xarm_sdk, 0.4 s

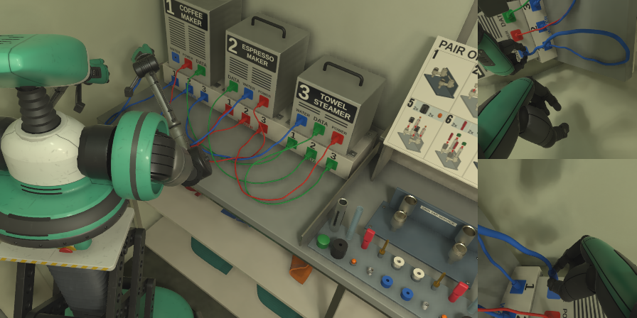R 628 -68 164, 67 -29 -68, 56 80 21, 3, tips 15 35 124, 16 59 126, 7 45 63, -10 43 56, -22 42 51. L 512 112 180, 61 61 -51, -56 79 27, 13, tips 15 -27 124, 16 -66 125, 7 -44 74, -10 -40 66, -21 -39 60. Base. Camera -602 -442 983, 71 3 -71, 9 -100 4
right.set_servo_cartesian([628.5, -67.5, 164.2, 162.9, 44.5, 133.0])
right.set_gripper_position(23)
right.move_thumb(15.2, 34.6, 124.2)
right.move_index(15.9, 59.2, 126.0)
right.move_middle(6.9, 45.3, 62.6)
right.move_ring(-10.5, 43.3, 55.5)
right.move_little(-22.2, 42.2, 50.6)
left.set_servo_cartesian([511.6, 111.8, 179.8, 152.4, 54.9, -167.8])
left.set_gripper_position(113)
left.move_thumb(15.3, -27.3, 123.8)
left.move_index(15.5, -66.2, 125.0)
left.move_middle(6.6, -44.0, 74.5)
left.move_ring(-10.2, -40.2, 65.8)
left.move_little(-21.2, -39.1, 59.5)
base.move(0.0, 0.0, 0.0)

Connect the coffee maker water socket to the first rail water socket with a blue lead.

right.set_servo_cartesian([665.1, -82.0, 150.3, 158.7, 44.6, 131.6])
right.set_gripper_position(2)
right.move_thumb(19.5, 58.0, 114.7)
right.move_index(19.9, 36.1, 115.7)
right.move_middle(6.9, 45.3, 62.5)
right.move_ring(-10.7, 43.6, 55.4)
right.move_little(-21.8, 42.2, 50.5)
left.set_servo_cartesian([511.4, 111.6, 180.3, 152.4, 55.0, -167.8])
left.set_gripper_position(116)
left.move_thumb(15.3, -27.2, 123.8)
left.move_index(15.5, -66.1, 125.0)
left.move_middle(6.6, -44.0, 74.6)
left.move_ring(-10.2, -40.3, 65.3)
left.move_little(-20.9, -39.0, 59.6)
